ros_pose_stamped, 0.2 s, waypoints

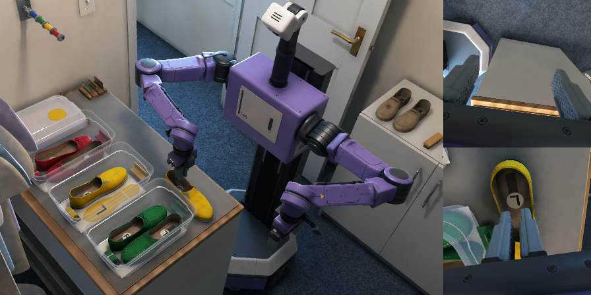R 440 -55 904, 0 -1 -100, -100 -1 0, 13. L 418 379 979, 0 0 -100, 100 0 0, 94. Base. Camera 1214 729 2204, -54 -43 -72, -71 70 11
right_pose: {position: {x: 0.4399, y: -0.0546, z: 0.9039}, orientation: {x: 0.712, y: -0.702, z: 0.001, w: 0.003}}
right_gripper: {position: 0.0129}
left_pose: {position: {x: 0.4182, y: 0.3788, z: 0.9793}, orientation: {x: 0.708, y: 0.707, z: -0.001, w: 0.000}}
left_gripper: {position: 0.0940}
base: {forward: 0.0000, left: 0.0000, turn_left: 0.000}

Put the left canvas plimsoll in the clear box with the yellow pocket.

right_pose: {position: {x: 0.4409, y: -0.0510, z: 0.8725}, orientation: {x: 0.711, y: -0.703, z: 0.002, w: 0.001}}
left_pose: {position: {x: 0.4182, y: 0.3786, z: 0.9797}, orientation: {x: 0.708, y: 0.707, z: 0.000, w: 0.000}}
